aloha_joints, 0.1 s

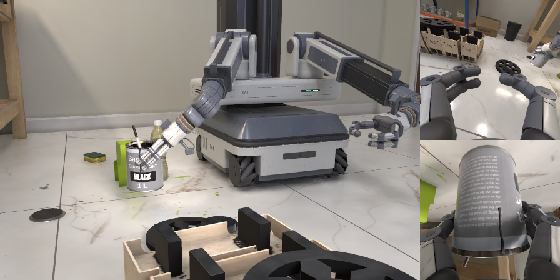R joints 34 66 46 -53 -65 10, 342 -576 170, -26 -69 -67, 94 -35 0, 101, tips 0 -61 146, 12 57 147, -12 57 147. L joints -1 72 211 80 -76 -6, 689 -80 266, 16 -96 -24, -97 -20 15, 29, tips 0 24 129, 12 -22 131, -12 -23 131. Torso joints 12. Camera 1467 -764 454, -93 32 -20, 33 94 0
[-0.026, 1.255, 0.211, 1.396, -1.320, -0.112, 0.23, 0.000, 0.024, 0.129, 0.012, -0.022, 0.131, -0.012, -0.023, 0.131, 0.587, 1.158, 0.046, -0.925, -1.136, 0.174, 0.80, 0.000, -0.061, 0.146, 0.012, 0.057, 0.147, -0.012, 0.057, 0.147, 0.012]

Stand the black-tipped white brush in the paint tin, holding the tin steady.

[-0.026, 1.255, 0.211, 1.396, -1.320, -0.112, 0.23, 0.000, 0.024, 0.130, 0.012, -0.022, 0.131, -0.012, -0.023, 0.131, 0.675, 1.168, 0.059, -0.913, -1.180, 0.196, 0.68, 0.000, -0.028, 0.146, 0.012, 0.033, 0.147, -0.012, 0.032, 0.147, 0.012]
